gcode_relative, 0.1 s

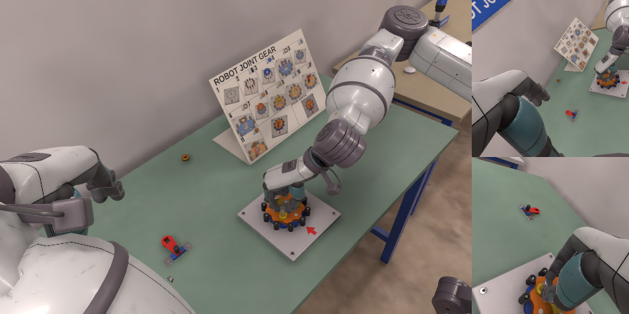R 642 148 79, 1 1 -100, 95 31 1, 2, tips 22 42 153, 24 73 155, 9 56 79. L 669 560 479, 0 0 -100, -61 79 0, 119, tips 21 14 152, 30 -130 154, 6 -130 154. Base. Camera 380 644 820, 45 -56 -70, -83 -55 -9

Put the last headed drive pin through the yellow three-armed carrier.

T1 G91 G1 X0.4 Y-0.1 Z-0.6 A0.0 B0.0 C0.0 S0.1
